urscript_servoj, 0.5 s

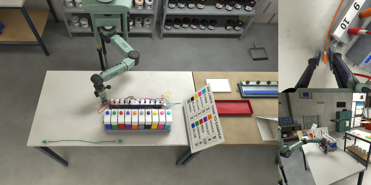R joints -40 96 81 92 -84 -96 7, 811 -36 24, 18 9 -98, 83 51 20, 24. Torso joints 609. Base. Camera 1559 178 1434, -51 4 -86, 3 100 3
servoj([-0.7021, 1.6680, 1.4177, 1.6056, -1.4730, -1.6731, 0.1288])
rq_move(204)
set_torso([0.609])
set_base([0.000, 0.000, 0.0000])

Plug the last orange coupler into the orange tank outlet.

servoj([-0.7032, 1.6630, 1.4209, 1.6084, -1.4679, -1.6698, 0.1276])
rq_move(254)
